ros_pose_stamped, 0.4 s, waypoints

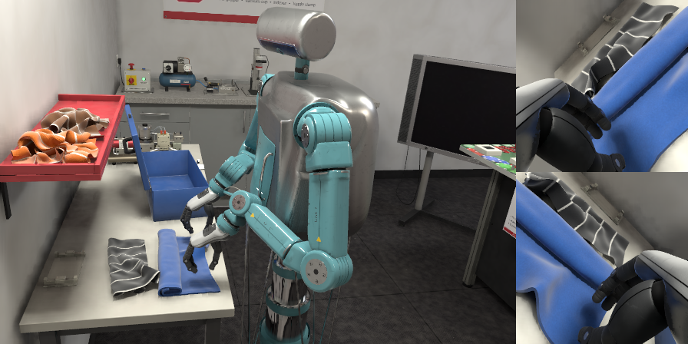R 288 -109 56, 0 0 -100, 100 -1 0, 33, tips 15 22 124, 21 70 126, 4 71 125. L 293 105 57, 1 0 -100, -100 3 -1, 31, tips 15 -24 124, 21 -71 125, 4 -70 125. Base. Camera 405 1156 768, -21 -90 -37, -98 20 6
right_pose: {position: {x: 0.2883, y: -0.1087, z: 0.0555}, orientation: {x: 0.712, y: 0.702, z: 0.000, w: 0.002}}
right_gripper: {position: 0.0329}
right_thumb: {thumb_x: 0.0153, thumb_y: 0.0225, thumb_z: 0.1242}
right_index: {index_x: 0.0210, index_y: 0.0699, index_z: 0.1256}
right_middle: {middle_x: 0.0043, middle_y: 0.0708, middle_z: 0.1253}
left_pose: {position: {x: 0.2928, y: 0.1052, z: 0.0572}, orientation: {x: -0.697, y: 0.717, z: -0.003, w: 0.001}}
left_gripper: {position: 0.0315}
left_thumb: {thumb_x: 0.0152, thumb_y: -0.0240, thumb_z: 0.1240}
left_index: {index_x: 0.0209, index_y: -0.0707, index_z: 0.1249}
left_middle: {middle_x: 0.0043, middle_y: -0.0702, middle_z: 0.1252}
base: {forward: 0.0000, left: 0.0000, turn_left: 0.000}

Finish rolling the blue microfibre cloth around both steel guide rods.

right_pose: {position: {x: 0.2854, y: -0.1093, z: 0.0525}, orientation: {x: 0.713, y: 0.701, z: 0.000, w: 0.003}}
right_gripper: {position: 0.0333}
right_thumb: {thumb_x: 0.0153, thumb_y: 0.0230, thumb_z: 0.1243}
right_index: {index_x: 0.0210, index_y: 0.0706, index_z: 0.1258}
right_middle: {middle_x: 0.0043, middle_y: 0.0706, middle_z: 0.1255}
left_pose: {position: {x: 0.2877, y: 0.1052, z: 0.0522}, orientation: {x: -0.696, y: 0.718, z: -0.001, w: 0.001}}
left_gripper: {position: 0.0328}
left_thumb: {thumb_x: 0.0152, thumb_y: -0.0230, thumb_z: 0.1240}
left_index: {index_x: 0.0209, index_y: -0.0707, index_z: 0.1259}
left_middle: {middle_x: 0.0043, middle_y: -0.0712, middle_z: 0.1252}
